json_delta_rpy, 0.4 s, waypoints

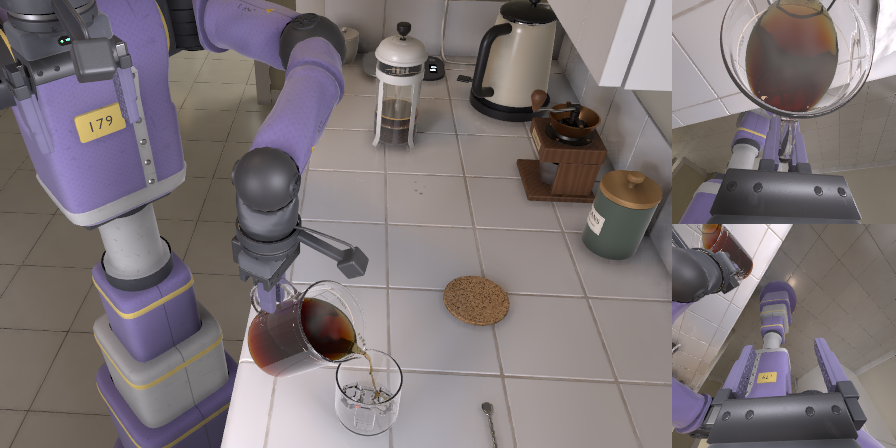R 326 -113 410, 0 0 -100, 0 -100 0, 68. L 401 15 155, -4 0 -100, 36 -93 -1, 8. Camera 805 -255 683, -56 51 -65, 67 74 1

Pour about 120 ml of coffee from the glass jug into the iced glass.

{"right": {"position": {"x": -0.4, "y": -0.5, "z": 0.1}}, "left": {"position": {"x": 2.8, "y": 0.1, "z": 6.0}, "rotation": {"roll": -1.0, "pitch": 2.5, "yaw": 0.0}, "grip": 0.00}}
